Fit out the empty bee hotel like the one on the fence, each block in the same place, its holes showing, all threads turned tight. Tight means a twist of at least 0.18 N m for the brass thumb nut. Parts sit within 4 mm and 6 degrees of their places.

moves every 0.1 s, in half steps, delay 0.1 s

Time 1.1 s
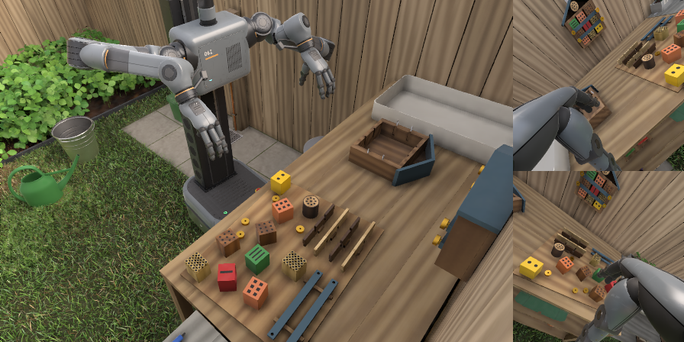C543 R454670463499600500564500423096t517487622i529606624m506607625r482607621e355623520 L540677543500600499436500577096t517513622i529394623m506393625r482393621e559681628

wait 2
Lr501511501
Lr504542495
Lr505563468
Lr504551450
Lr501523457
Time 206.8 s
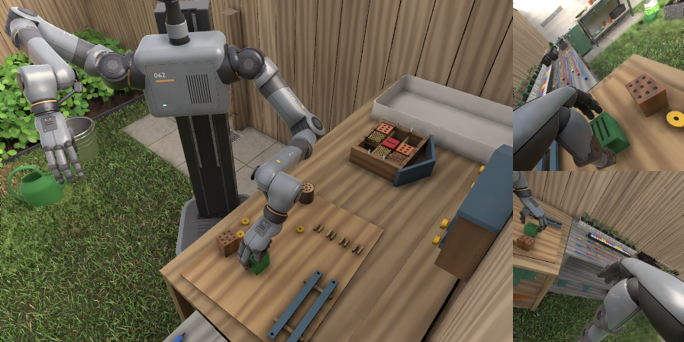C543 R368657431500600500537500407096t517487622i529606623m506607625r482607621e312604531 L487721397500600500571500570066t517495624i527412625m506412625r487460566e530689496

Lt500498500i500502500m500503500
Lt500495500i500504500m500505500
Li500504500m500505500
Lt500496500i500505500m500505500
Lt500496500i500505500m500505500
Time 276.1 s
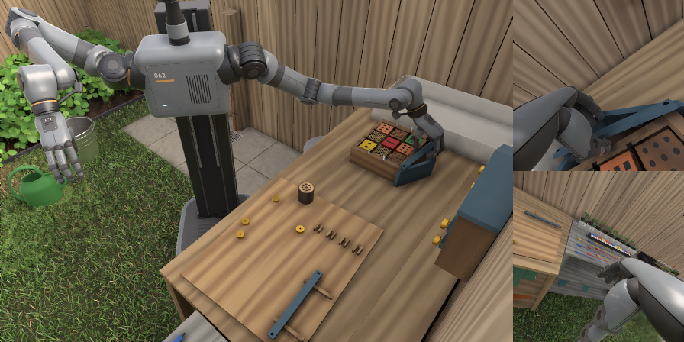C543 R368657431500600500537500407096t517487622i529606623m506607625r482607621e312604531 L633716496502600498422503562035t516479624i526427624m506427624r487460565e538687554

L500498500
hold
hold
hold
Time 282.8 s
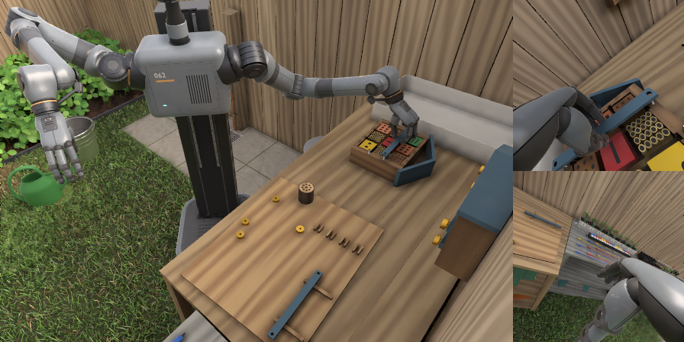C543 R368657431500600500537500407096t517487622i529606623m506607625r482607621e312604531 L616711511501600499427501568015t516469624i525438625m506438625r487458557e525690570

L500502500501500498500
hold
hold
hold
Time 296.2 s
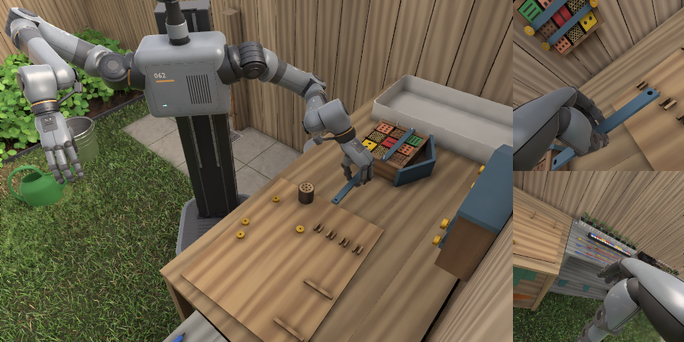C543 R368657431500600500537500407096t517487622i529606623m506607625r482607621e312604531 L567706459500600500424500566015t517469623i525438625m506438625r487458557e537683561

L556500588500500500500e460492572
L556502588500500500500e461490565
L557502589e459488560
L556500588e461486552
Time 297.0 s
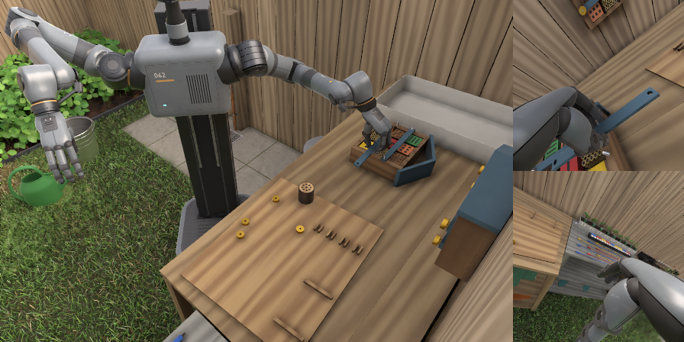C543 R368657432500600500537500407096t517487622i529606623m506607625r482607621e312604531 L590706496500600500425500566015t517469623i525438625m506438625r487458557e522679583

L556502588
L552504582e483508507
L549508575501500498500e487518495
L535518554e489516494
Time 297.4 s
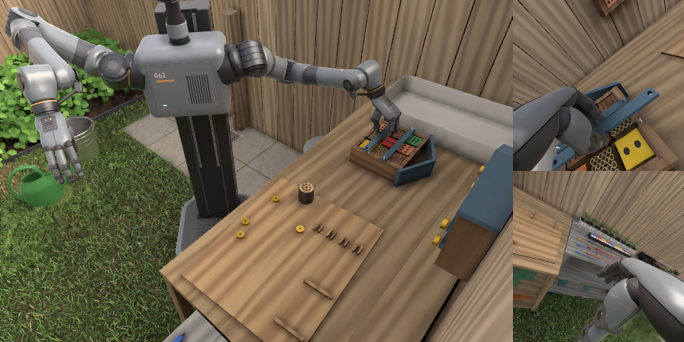C543 R368657432500600500537500407096t517487622i529606623m506607625r482607621e312604531 L602707517500600500425500567015t517469623i525438625m506438625r487458557e516682585

L523526534
L510518515
L503506504500500500500
hold
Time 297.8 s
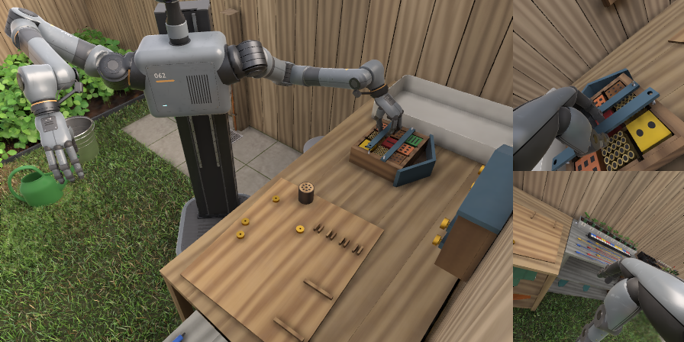C543 R368657431500600500537500407096t517487622i529606623m506607625r482607621e312604531 L605710522500600500425500567015t517469623i525438625m506438625r487458557e515683585

hold
L500502500499500497500
L501506498
L501506498499500497500
L501506498497502496500
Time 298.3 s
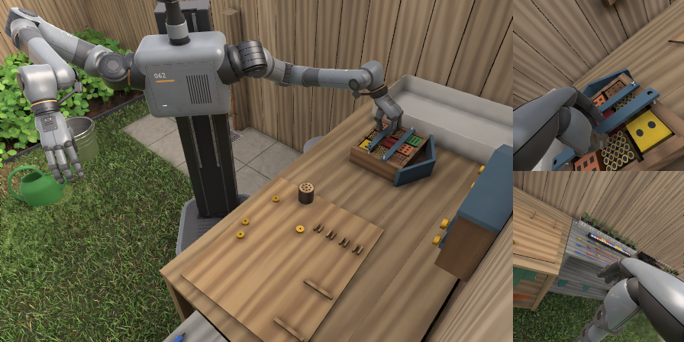C543 R368657432500600500537500407096t517487622i529606623m506607625r482607621e312604531 L605711522502600500425502567015t517469623i525438625m506438625r487458557e514684585

hold
L500502500
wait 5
L499502502
hold
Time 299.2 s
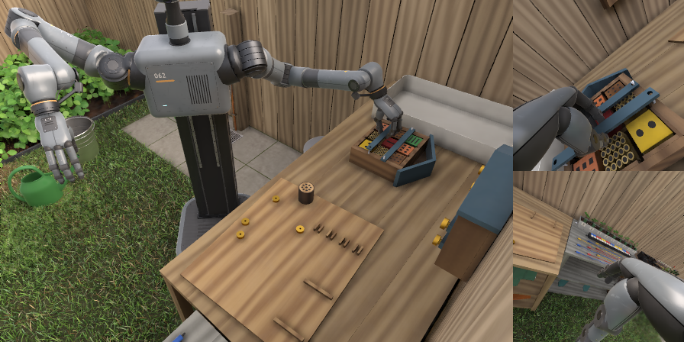C543 R368657432500600500537500407096t517487622i529606623m506607625r482607621e312604531 L606712521503600499426503567015t517469623i525438625m506438625r487458557e513684585

L500504500
L500504500
L500504500
L500506500
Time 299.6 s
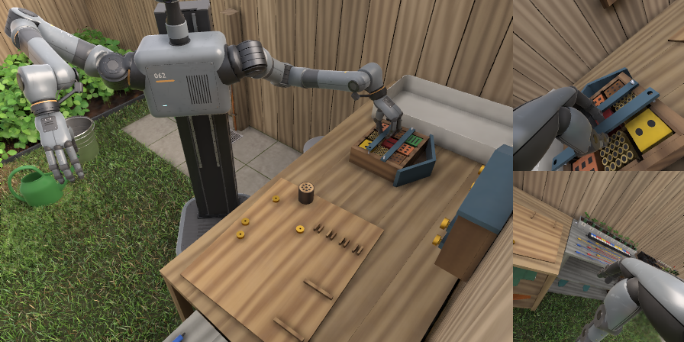C543 R368657431500600500537500407096t517487622i529606623m506607625r482607621e312604531 L606713522503600499426503567015t517469623i525438625m506438625r487458557e513685584

L500508500
L500508500
L500508500
L500510500
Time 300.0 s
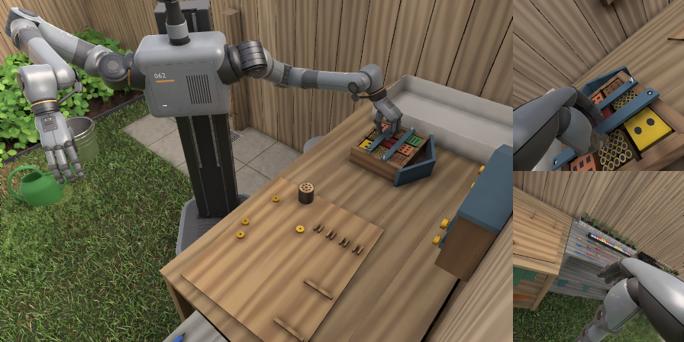C543 R368657432500600500537500407096t517487622i529606623m506607625r482607621e312604531 L606714522503600499426503567015t517469623i525438625m506438625r487458557e513685584

L500508500
L500506500t504480493m500510495r500499499
L500504500
hold
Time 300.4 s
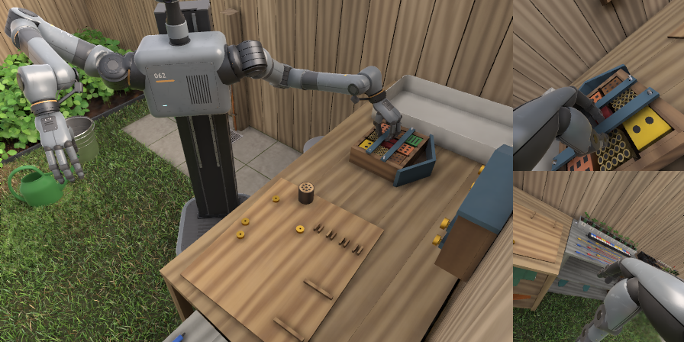C543 R368657431500600500537500407096t517487622i529606623m506607625r482607621e312604531 L606716522503600499426503567015t517469623i525438625m506438624r486458557e512686584

hold
hold
Lt501489497i500506498m500505498
Lt500501500i500501500m500501500
Li500499500m500499500
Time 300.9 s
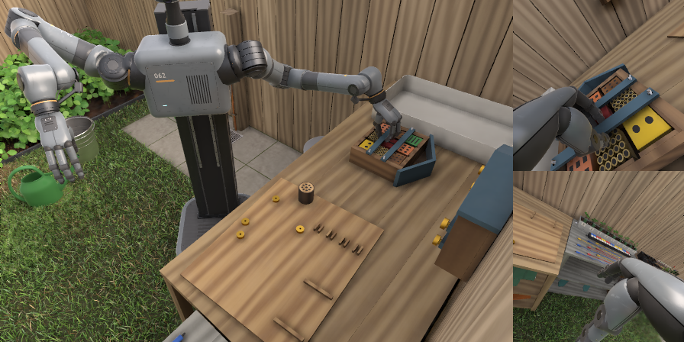C543 R368657431500600500537500407096t517487622i529606623m506607625r482607621e312604531 L606716522503600499426503567016t517470624i525437625m506438624r486457556e512686584

Lt500501500i500498500m500498500
Lt500501500i500498500m500498500
Lt500502500i500497500m500497500
Lt500509500i501492500m500492500r500502504
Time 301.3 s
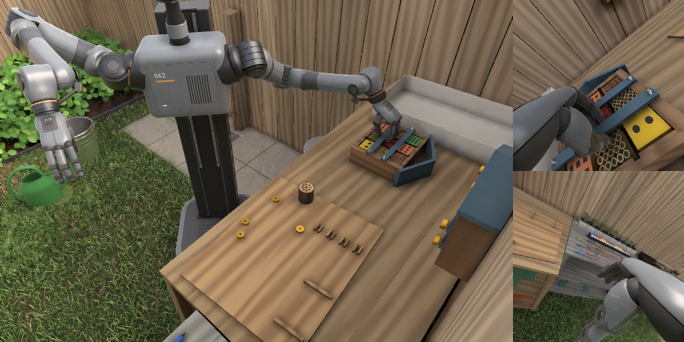C543 R368657432500600500537500407096t517487622i529606623m506607625r482607621e312604531 L606716522503600499426503567020t517472624i525435625m506435624r486457556e512686584

Lt500510500i501490500m500491500r500503506
Li501493500r500502507
Lr500501506
Lr500500504
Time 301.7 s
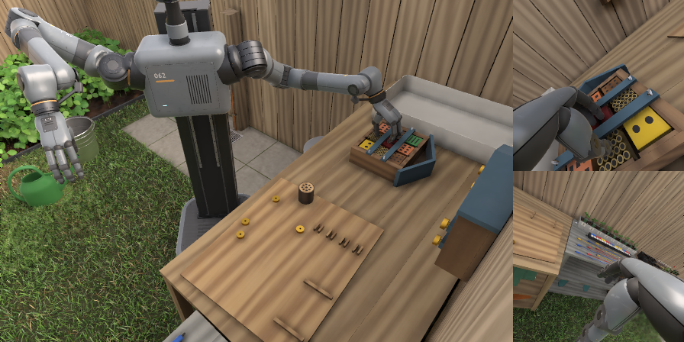C543 R368657432500600500537500407096t517487622i529606623m506607625r482607621e312604531 L606716522503600499426503567039t517481624i526426625m506426625r487460564e512686584

Lr500500503
hold
L500498500
L498490499
L496476495500504500500
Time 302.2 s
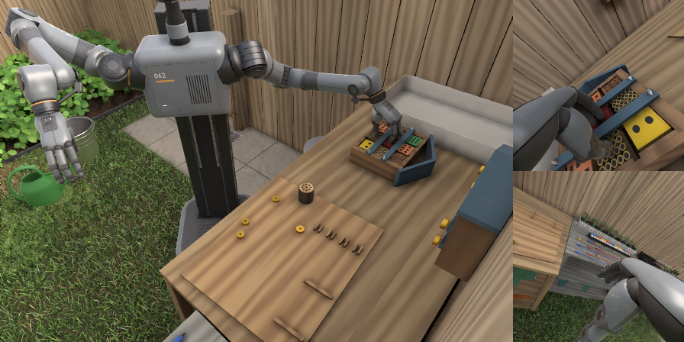C543 R368657431500600500537500407096t517487622i529606623m506607625r482607621e312604531 L605716522503600499426503567039t517482624i526425625m506426625r487460566e512686584

L485464485500512500500t500499500
L469456468500518500500
L450464449502524501500
L436478433502530501500
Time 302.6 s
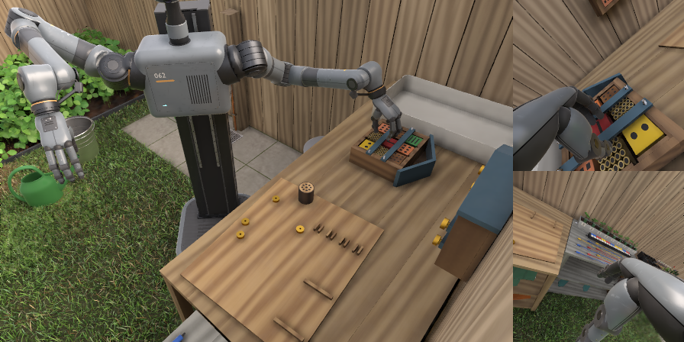C543 R368657432500600500537500407096t517487622i529606623m506607625r482607621e312604531 L601708516503600499433503574039t517481624i526425625m506426625r487460566e514683585

L429490424500532500500
L425498423499532502500
L425500423499530502500
L427500423499530502500
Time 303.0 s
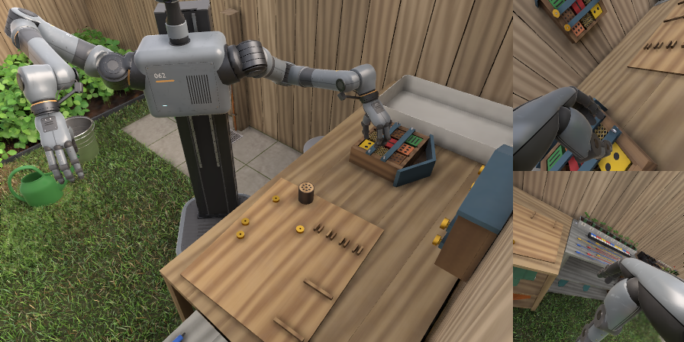C543 R368657431500600500537500407096t517487622i529606623m506607625r482607621e312604531 L586706500502600499452502588039t517481624i526425625m506426625r487460566e516684584

L427498423500532500500
L427498423502532501500
L427500423501530503500
L427500423499530502500
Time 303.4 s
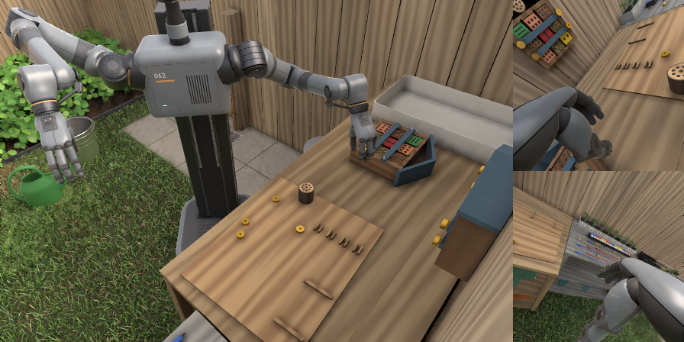C543 R368657432500600500537500407096t517487622i529606623m506607625r482607621e312604531 L570706482502600499474501597039t517481624i526425625m506426625r487460566e522684579

L427500423500532500500
L426500425500532500500
L427500423499530502500
L427498423499530502500
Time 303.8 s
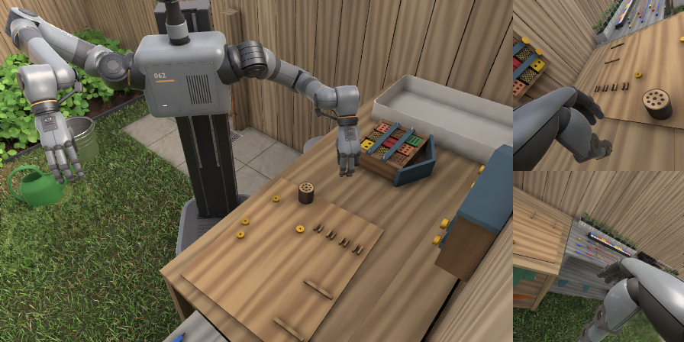C543 R368657432500600500537500407096t517487622i529606623m506607625r482607621e312604531 L554706465501600499497501600039t517481624i526425625m506426625r487460566e531684569

L427498423500532500500
L427500423500532500500
L427500423500530500500
L428500422500530500500
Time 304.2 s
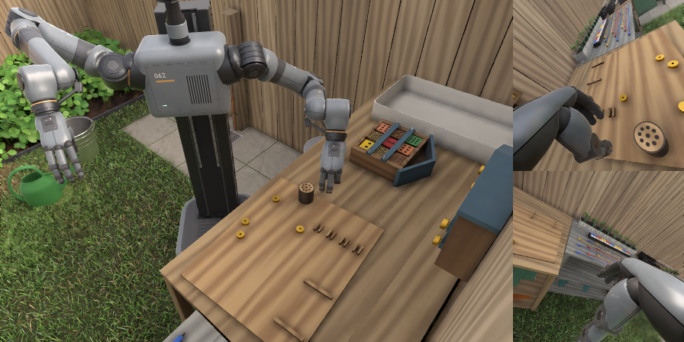C543 R368657432500600500537500407096t517487622i529606623m506607625r482607621e312604531 L538706448501600500521500598039t517481624i526425625m506426625r487460566e540683554

L431510425499530502500
L435528430499530502500
L449550446499526502500
L472572467499514502500
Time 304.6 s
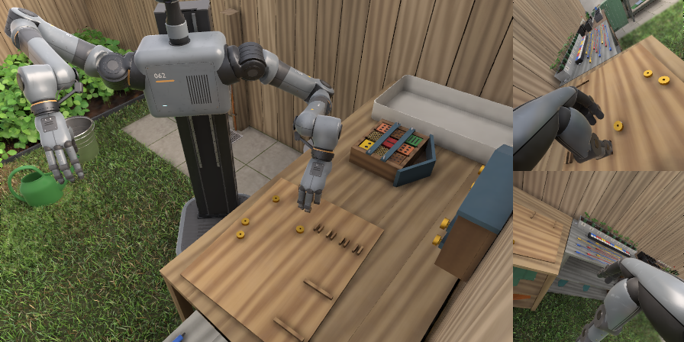C543 R368657431500600500537500407096t517487622i529606623m506607625r482607621e312604531 L524711432500600500542500591039t517481624i526425625m506426625r487460566e545683537

L489578487
L496566498
L499542502498502499500
L499518502
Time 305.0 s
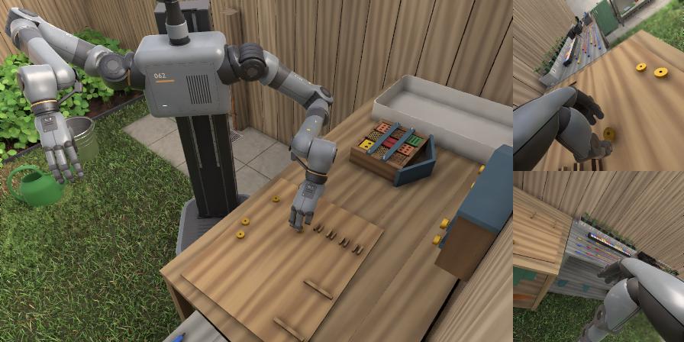C543 R368657432500600500537500407096t517487622i529606623m506607625r482607621e312604531 L521725429500600500546500589039t517481624i526425625m506426625r487460566e542687537

L500504500
hold
hold
L500500500
L497504496
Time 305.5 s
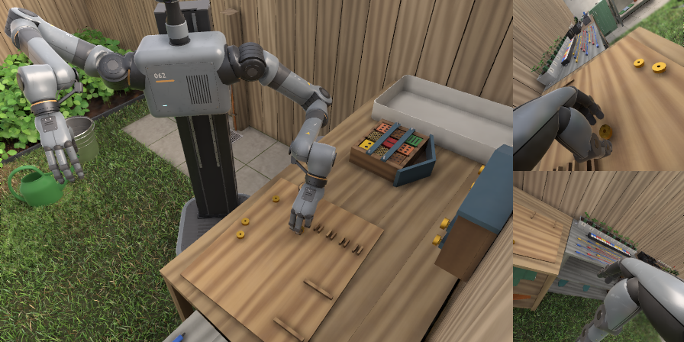C543 R368657431500600500537500407096t517487622i529606623m506607625r482607621e312604531 L521727429500600500547500588039t517481624i526425625m506426625r487460566e542687537

L498506495
L498508495
L499510497
L498510499
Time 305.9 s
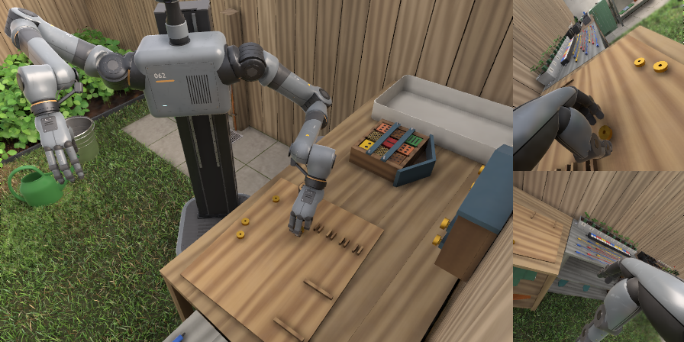C543 R368657431500600500537500407096t517487622i529606623m506607625r482607621e312604531 L521728428500600500547500588039t517481624i526425625m506426625r487460566e541688536

L498508499
L500508500
L500508500
L500510500
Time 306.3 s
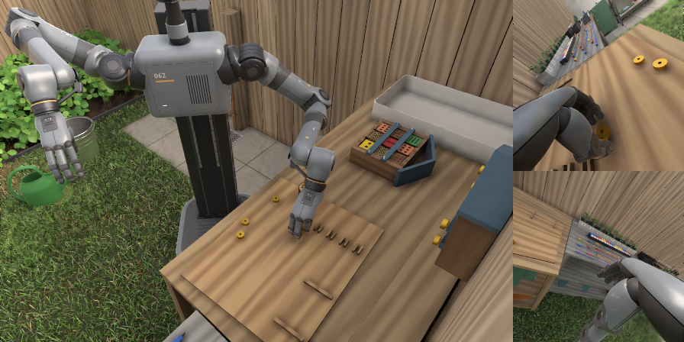C543 R368657431500600500537500407096t517487622i529606623m506607625r482607621e312604531 L520730428500600500547500588039t517481624i526425625m506426625r487460566e541688536

L500508500
L500506500
L500506500
hold
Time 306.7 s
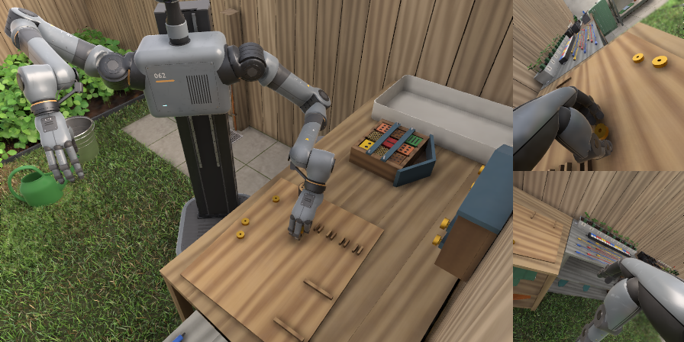C543 R368657431500600500537500407096t517487622i529606623m506607625r482607621e312604531 L520732428500600500547500588039t517481624i526425625m506426625r487460566e541689536

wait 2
Lt500495500i499507500m500505500
hold
Lt500495500i499507500m500505500
Lt500496500i499507499m500505500
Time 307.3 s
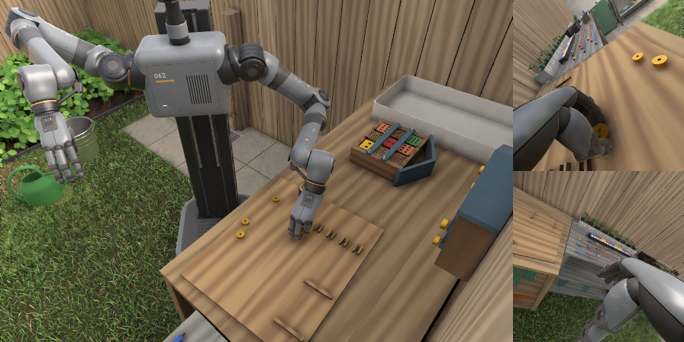C543 R368657431500600500537500407096t517487622i529606623m506607625r482607621e312604531 L520732428500600500547500588029t517477624i525432625m506430625r487460566e541689536

Lt500496500i499507499m500505500
Lt500496500i499506500m500505500
Lt500495500i500505500m500505500
Lt499500500i500499500m500505500
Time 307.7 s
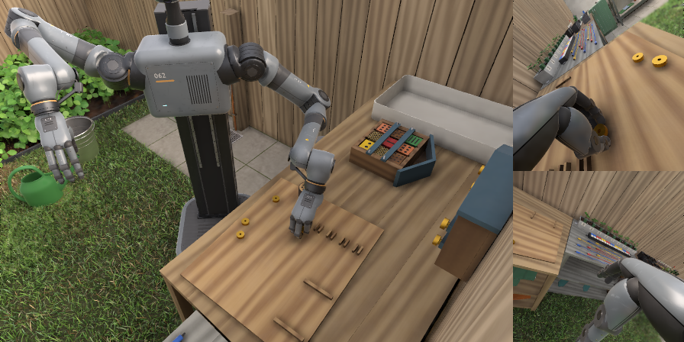C543 R368657431500600500537500407096t517487622i529606623m506607625r482607621e312604531 L520732428500600500547500588020t517473624i525438625m506436625r487460566e541689536

Lt500497499i500502499m500501499
Lt501490497i500505498m500503498r500500499
Lt501486496i499507498m500504498r500500497
Lt501488497
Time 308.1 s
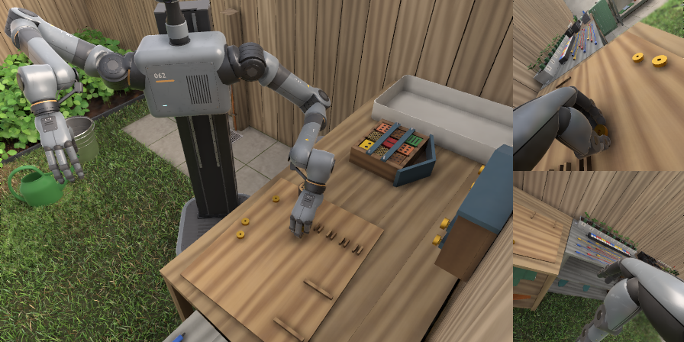C543 R368657431500600500537500407096t517487622i529606623m506607625r482607621e312604531 L520732428500600500547500588017t517472623i525439624m506437624r487460566e541689536

Lm500505498r500500497
Lr500500497
Lr500500497
hold
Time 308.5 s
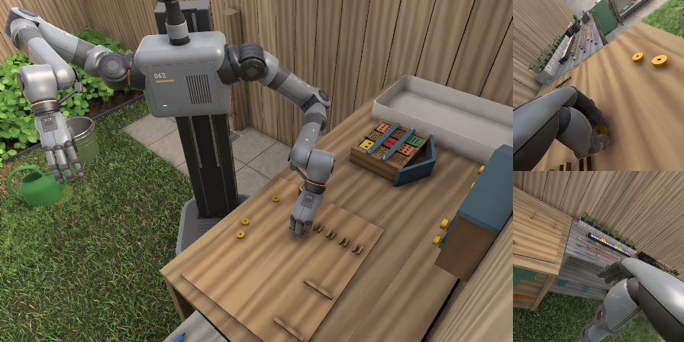C543 R368657431500600500537500407096t517487622i529606623m506607625r482607621e312604531 L520732428500600500547500588017t517471623i525439624m506437624r487460562e541689536

Lt501488497i499507498m500506498r500500497
R500494500 L500494500
R500482500e500482500 L500482500r500499497e498484499
R500468500e500464500 L500468500t502487497e497468501
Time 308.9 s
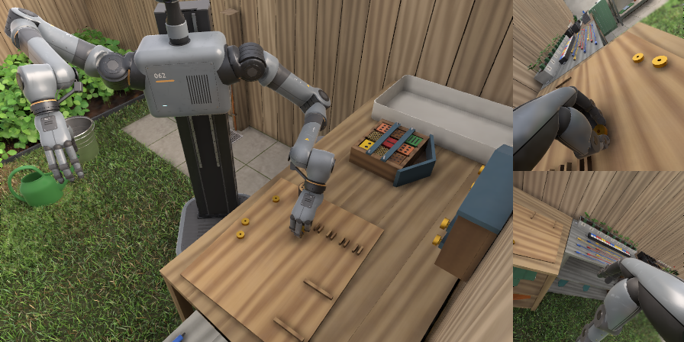C543 R368655431500600500537500407096t517487622i529606623m506607625r482607621e312603531 L520730428500600500547500588016t517471623i525440625m506437624r487459558e541687536

R499464502e500458500 L500464500r500499499e497462501
R499472502e500470500 L499472502r500499499e500470500
Re500486500 L500486500t502486496r500499499e500486500
Li499508497m500507497r500499499e500496500
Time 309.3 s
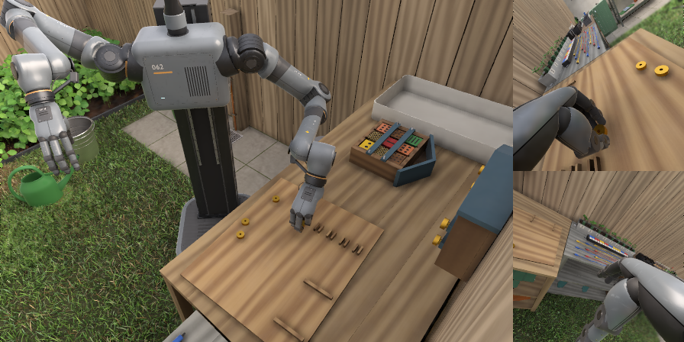C543 R368650432500600500537500407096t517487622i529606623m506607625r482607621e312596531 L520725428500600500547500588016t517471623i525440625m506437624r487458557e540681536

hold
hold
Lt502485496
L499496502
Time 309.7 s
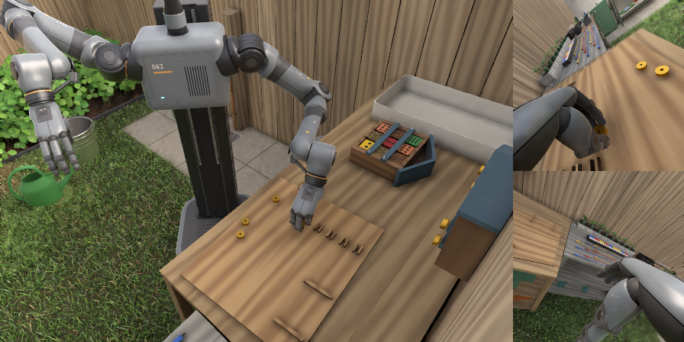C543 R368650431500600500537500407096t517487622i529606623m506607625r482607621e312596531 L521725428500600500547500588016t517471623i525440624m506437624r486457556e540681536

L500482500
L502464501500498500500
L504442505500496500500
L512426511500492500500
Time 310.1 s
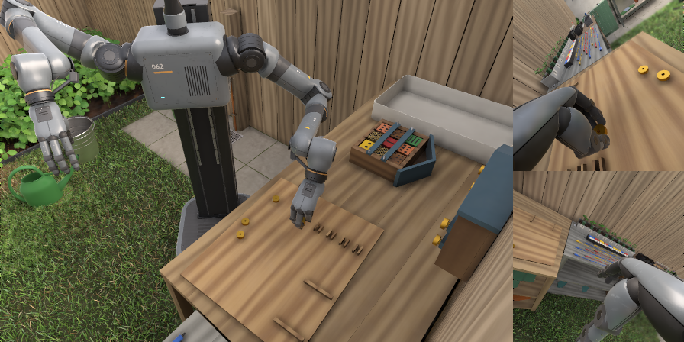C543 R368650431500600500537500407096t517487622i529606623m506607625r482607621e312596531 L521717428500600500545500589016t517471623i525440624m506437624r486457556e542679537

L533428528502482501500
L555440547502470501500
L570464560500464500500
L578486566500464500500
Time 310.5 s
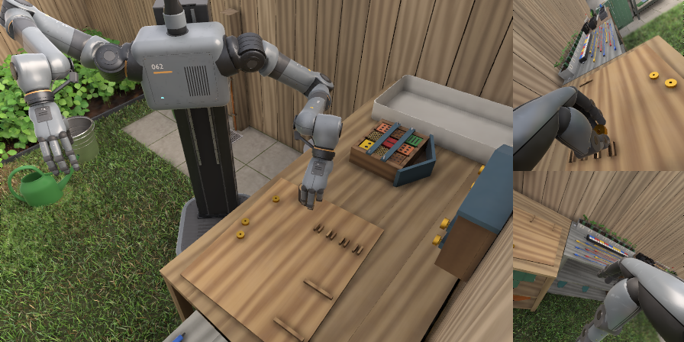C543 R368650431500600500537500407096t517487622i529606623m506607625r482607621e312596531 L532705437500600500527500596016t517471623i525440624m506437624r486457556e542676547

L582496568500464500500
L582500568500464500500
L582502568502464501500
L582502568502466501500
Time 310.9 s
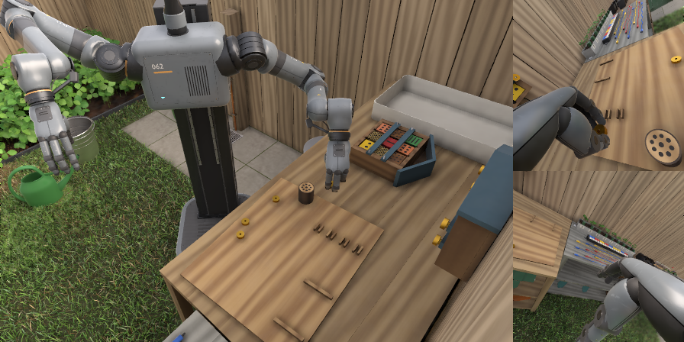C543 R368650431500600500537500407096t517487622i529606623m506607625r482607621e312596531 L549704453499600500500500600016t517471623i525440624m506437624r486457556e536676562

L582500568501464498500
L581500570501464498500
L579500573501464498500
L578502575500464500500
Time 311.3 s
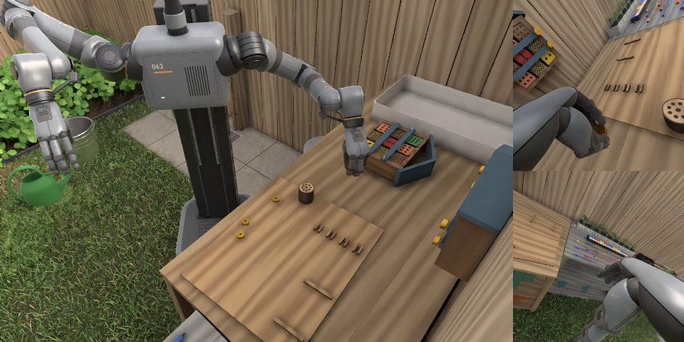C543 R368650431500600500537500407096t517487622i529606623m506607625r482607621e312596531 L565704466500600500477500597016t517471623i525440624m506437624r486457556e531676570

L575502576502464501500
L575500577502464501500
L573500577501464498500
L571502580501464498500
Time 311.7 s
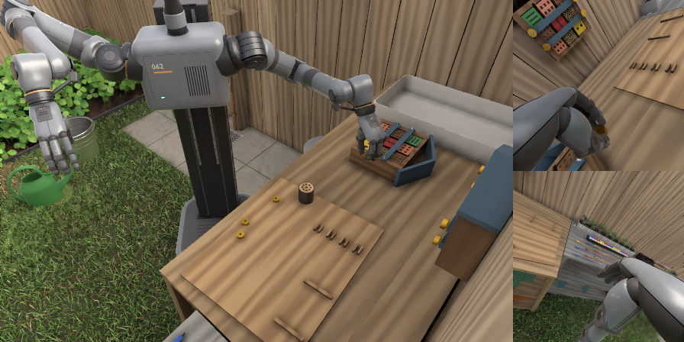C543 R368650431500600500537500407096t517487622i529606623m506607625r482607621e312596531 L583704486500600500448500585016t517471623i525440624m506437624r486457556e522676579

L568500581500464500500
L569500584500464500500
L567500583501464498500
L565500584503464499500
